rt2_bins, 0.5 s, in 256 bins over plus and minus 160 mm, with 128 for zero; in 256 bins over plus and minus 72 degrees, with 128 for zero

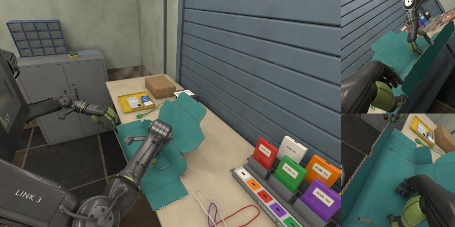R 481 -64 22, -2 -12 -99, 15 98 -12, 53, tips 15 13 124, 21 80 126, 4 81 125, -12 81 122, -28 83 110. L 353 179 60, 43 -25 -87, -74 46 -50, 23, tips 15 -28 124, 21 -66 126, 4 -66 125, -12 -67 122, -28 -68 110. Base. Camera 319 -568 592, 36 76 -55, 91 -42 2

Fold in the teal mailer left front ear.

0 128 128 128 128 128 128 105 128 128 128 128 127 127 128 127 128 128 128 128 128 128 128 164 103 131 132 135 118 193 128 128 128 128 128 128 128 128 128 128 128 128 128 128 128 128 128 128
